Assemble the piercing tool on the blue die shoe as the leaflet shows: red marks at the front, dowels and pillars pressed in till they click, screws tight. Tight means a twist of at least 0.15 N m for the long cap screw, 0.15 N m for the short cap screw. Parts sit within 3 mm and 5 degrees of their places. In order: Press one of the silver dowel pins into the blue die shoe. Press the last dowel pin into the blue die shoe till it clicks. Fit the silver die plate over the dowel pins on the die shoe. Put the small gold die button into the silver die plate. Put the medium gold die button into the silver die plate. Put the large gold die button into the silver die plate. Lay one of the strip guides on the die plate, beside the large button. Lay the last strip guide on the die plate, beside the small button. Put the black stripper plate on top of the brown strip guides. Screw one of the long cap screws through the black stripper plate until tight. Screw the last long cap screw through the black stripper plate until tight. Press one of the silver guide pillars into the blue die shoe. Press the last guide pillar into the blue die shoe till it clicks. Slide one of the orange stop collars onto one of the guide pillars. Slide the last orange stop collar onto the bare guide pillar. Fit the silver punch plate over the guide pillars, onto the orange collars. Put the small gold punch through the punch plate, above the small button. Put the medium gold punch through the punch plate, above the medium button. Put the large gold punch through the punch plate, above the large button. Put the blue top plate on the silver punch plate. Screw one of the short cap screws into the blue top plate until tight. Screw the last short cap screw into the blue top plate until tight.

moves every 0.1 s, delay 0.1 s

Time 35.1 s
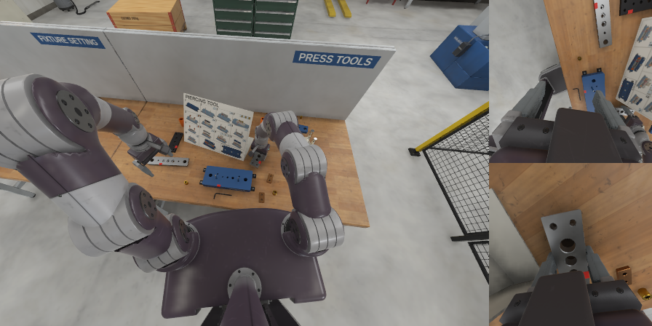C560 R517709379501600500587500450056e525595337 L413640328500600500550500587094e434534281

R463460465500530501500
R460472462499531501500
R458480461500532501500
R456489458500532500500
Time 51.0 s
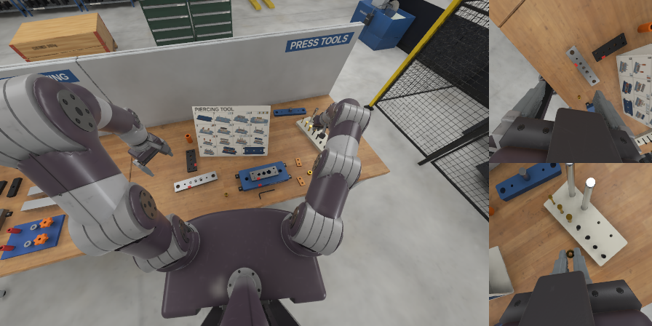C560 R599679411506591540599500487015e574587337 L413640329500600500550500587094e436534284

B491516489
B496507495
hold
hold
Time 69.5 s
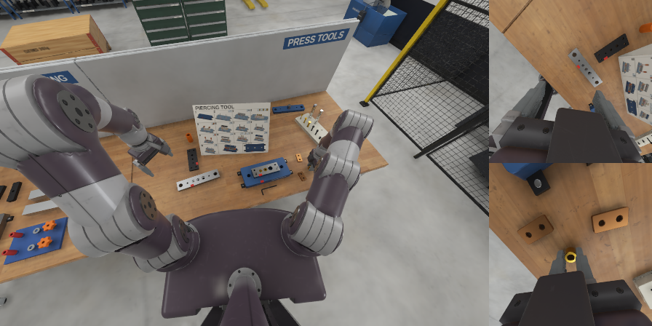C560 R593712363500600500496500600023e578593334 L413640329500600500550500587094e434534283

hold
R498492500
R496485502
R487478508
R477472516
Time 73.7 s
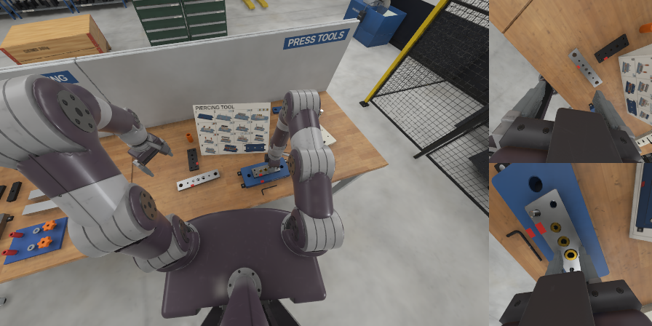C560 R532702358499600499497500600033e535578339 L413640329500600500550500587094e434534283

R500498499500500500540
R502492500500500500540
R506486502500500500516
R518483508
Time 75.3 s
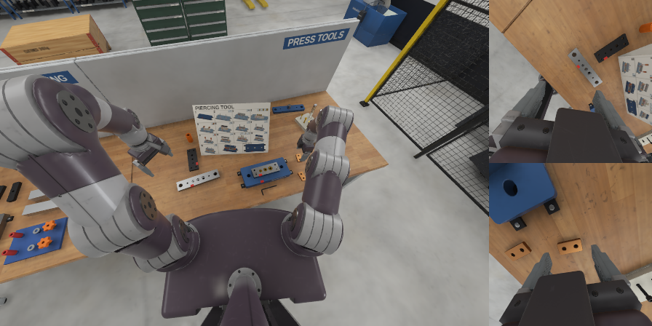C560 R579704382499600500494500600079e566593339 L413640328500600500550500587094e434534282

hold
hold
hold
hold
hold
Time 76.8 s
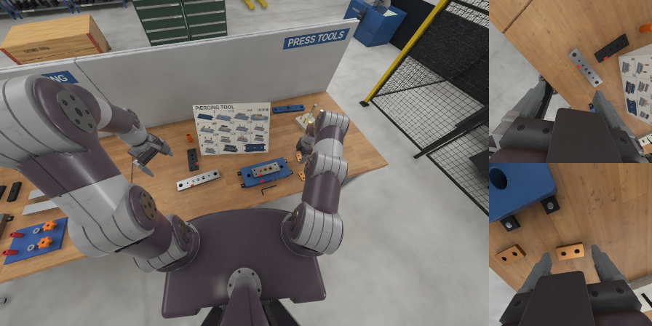C560 R580712382500600500490500599079e566599340 L413640329500600500550500587094e434534282

R500505499
hold
hold
R500498499500500500460
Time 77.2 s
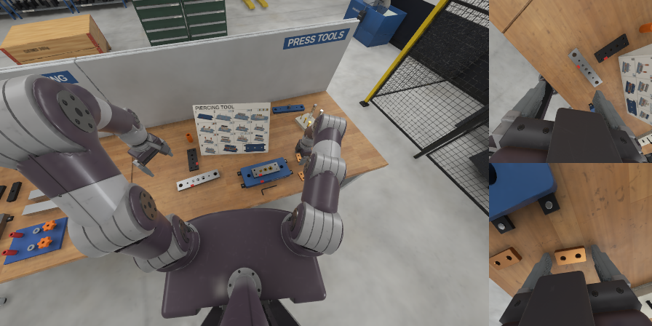C560 R580715382500600500489500599079e566602340 L413640328500600500550500587094e434534282

R500499499500500500460
R500499499500500500460
R499499499500500500490
R499499499500500500490
R499499499500500500490
hold
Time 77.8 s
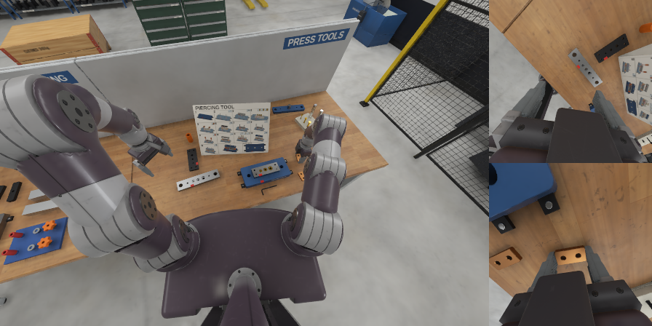C560 R580715382500600500489500599056e566602340 L413640329500600500550500587094e434534282

R500499499
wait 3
R499492498
R497484497
R489473494500498500500
R479464489500496500500
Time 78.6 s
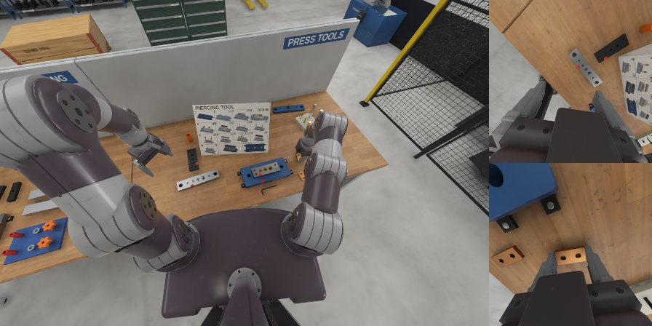C560 R579710381500600500489500599056e565595340 L413640328500600500550500587094e434534282

R470460483500495500500
R463461478499494501500
R455473474499494501500
R449487472499494501500
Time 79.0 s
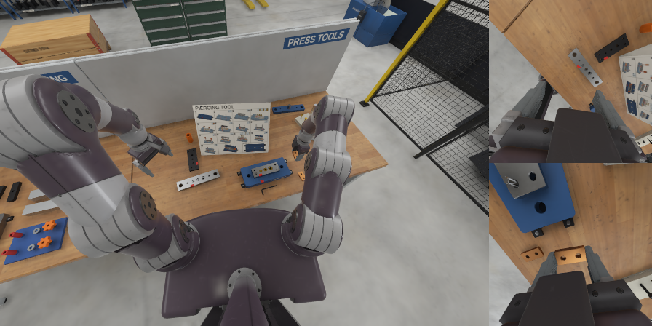C560 R568696375501600501482499598056e559580337 L413640328500600500550500587094e434534282

R449495472499494501500
R454498474499494501500
R464499479499496500500
R475499484499497500500
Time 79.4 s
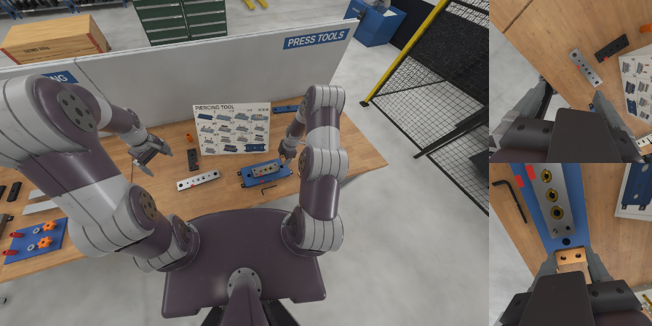C560 R548693364500600500474500596056e546572335 L413640329500600500550500587094e434534283

R486499491
hold
hold
R500499499
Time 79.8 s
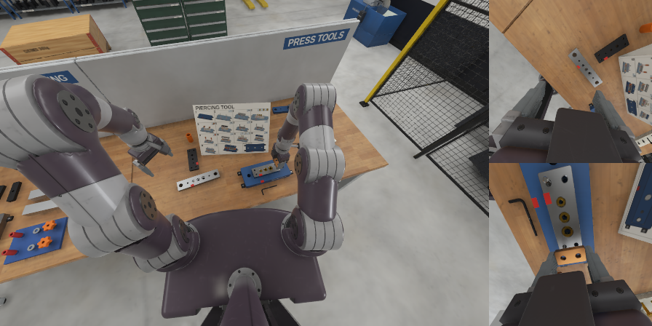C560 R541693360500600499471501596056e541570335 L413640329500600500550500587094e434534283

hold
hold
R499506498
R499512498
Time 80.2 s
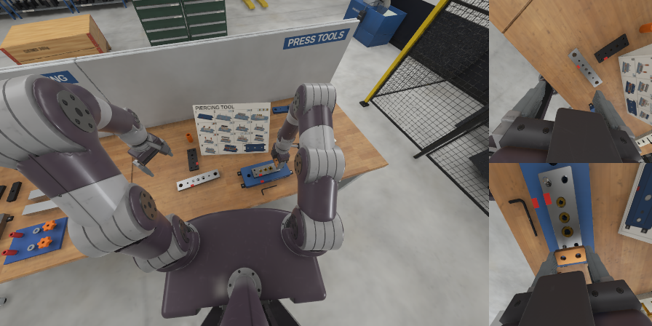C560 R540693360500600499471501596056e541571335 L413640329500600500550500587094e434534282

R499512499
R500510499501500501500
R500509499
R500511498
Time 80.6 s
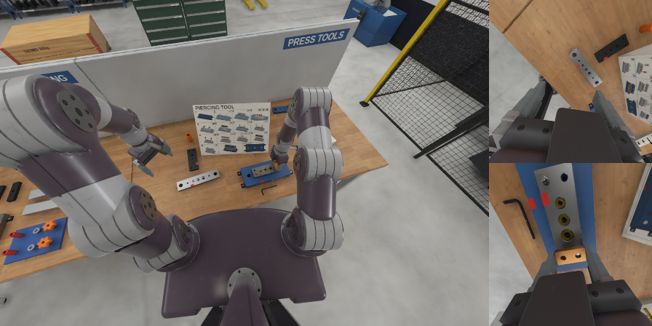C560 R540698360500600499471501596056e540574337 L413640329500600500550500587094e434534282

R499509499
R499507499
R499504498
R499503498500500500500
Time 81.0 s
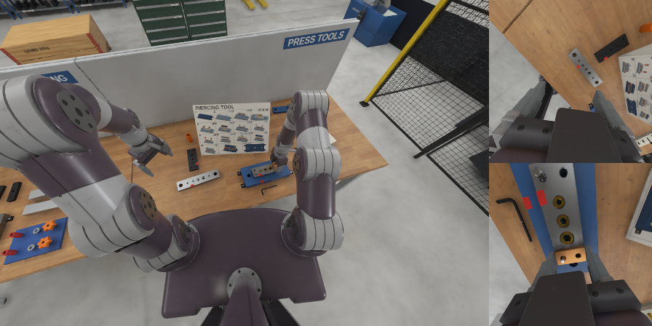C560 R540702360500600500471500596056e540578338 L413640329500600500550500587094e434534283

hold
hold
R499501498
R499500498500500501510
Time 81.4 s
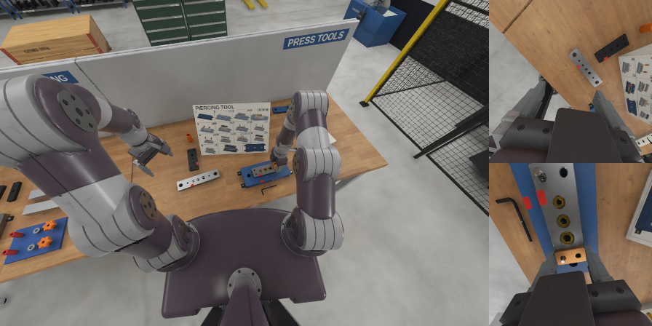C560 R540702361500600500471500596056e540578339 L413640329500600500550500587094e434534283

hold
hold
R500498499
R500497499
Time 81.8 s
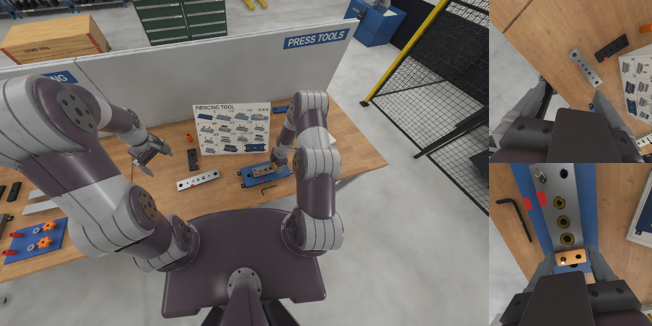C560 R540702360500600500471500596066e541578338 L413640329500600500550500587094e434534282

R500491499
R501484499500500500512
R505483498
R513486496
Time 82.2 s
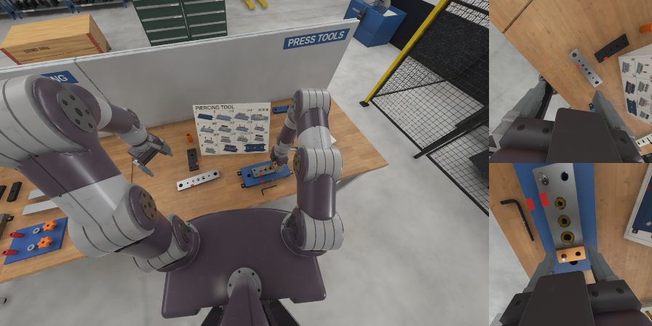C560 R540699360500600500471500596068e541575337 L413640329500600500550500587094e434534282

R528492492500499500500
R543497489
R554501487500499500500
R559505486500498499500
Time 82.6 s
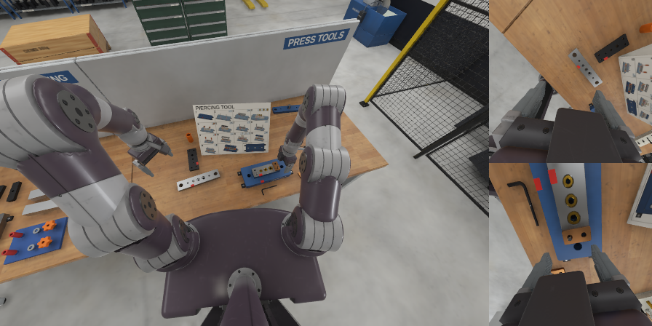C560 R551695358499600500470500595078e549571334 L413640329500600500550500587094e435534283

R554513487500498499500
R545519489
R533519492500499499500
R522515494
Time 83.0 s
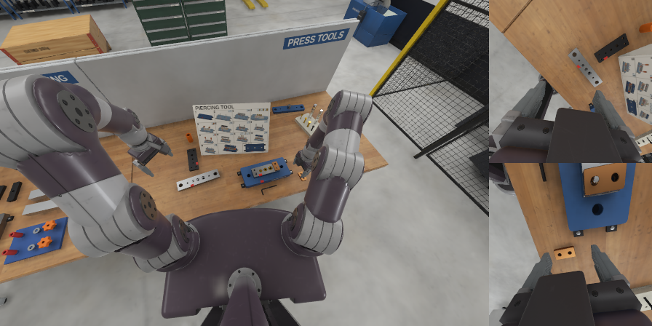C560 R573700353499600500468500595078e566576332 L413640329500600500550500587094e434534283

R511509496
hold
R501500499
R500499499
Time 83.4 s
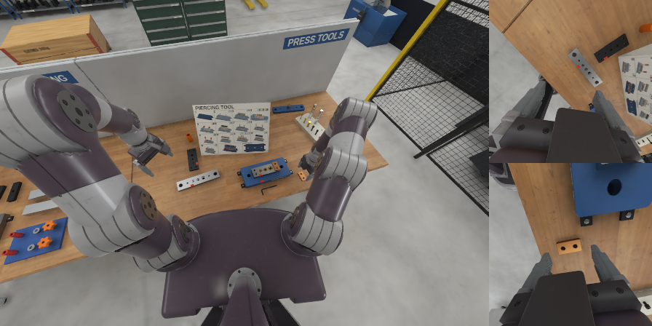C560 R579705351500600500467500594078e571580332 L413640329500600500550500587094e434534283

hold
hold
R500505498500499500500
R500512498
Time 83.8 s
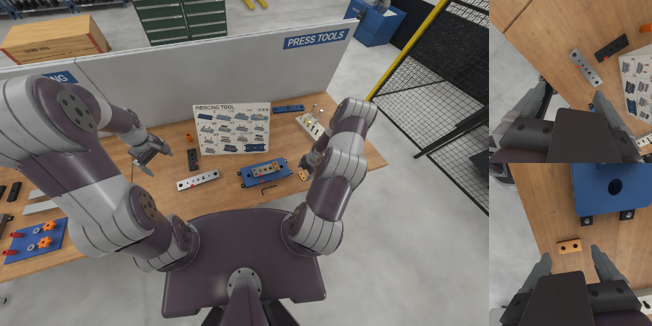C560 R579705351500600500467500594078e571580332 L413640329500600500550500587094e434534283

R500517498501499500500
R500518498501499500500
R500515498
R500509499
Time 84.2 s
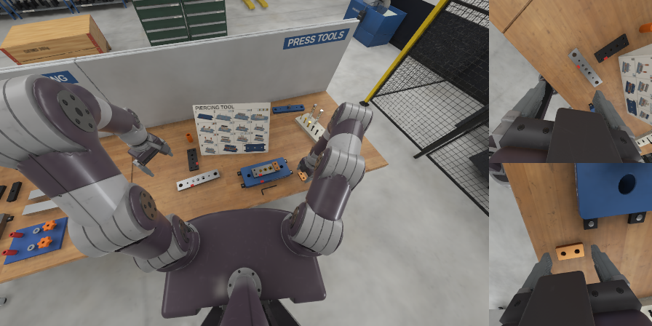C560 R579712350500600500465500594078e572586333 L413640329500600500550500587094e434534283

R500504499
R500501499
hold
R500499499500500500460
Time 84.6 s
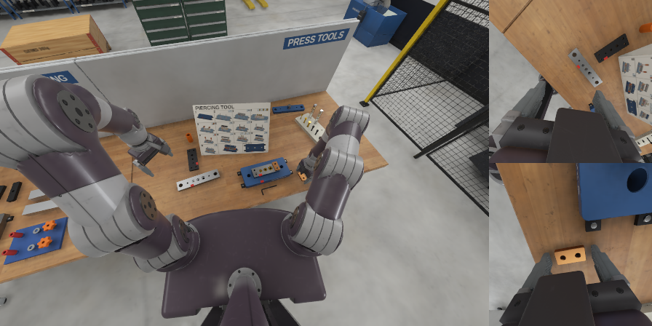C560 R579714350500600500465500594078e572589334 L413640329500600500550500587094e434534283

R500499499500500500460
R500499499500500500460
R499499499500500500490
R499499499500500500490
R500499499500500500490
R500499499
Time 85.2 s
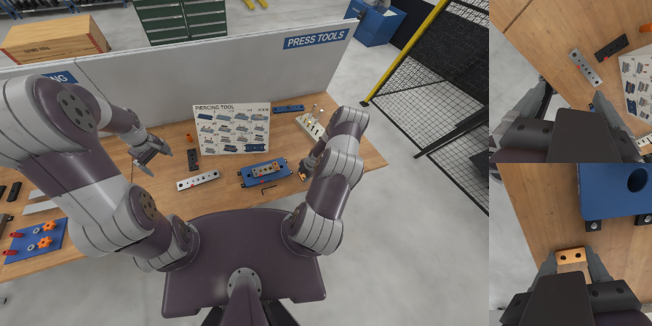C560 R579714350500600500465500594056e572589334 L413640329500600500550500587094e434534283

hold
hold
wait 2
R498491499
R494481499
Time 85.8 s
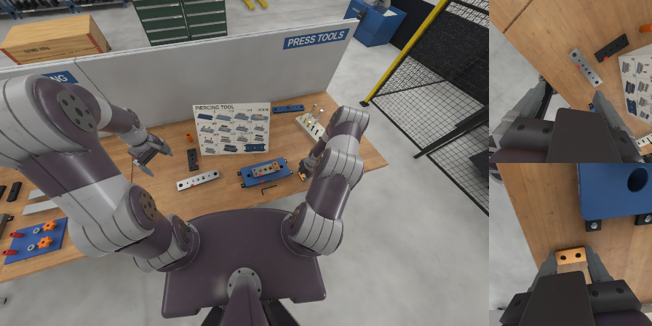C560 R579714350500600500465500594056e572589334 L413640329500600500550500587094e434534283

R483469500
R469459499500501500500
R458453499
R450453499499501501500
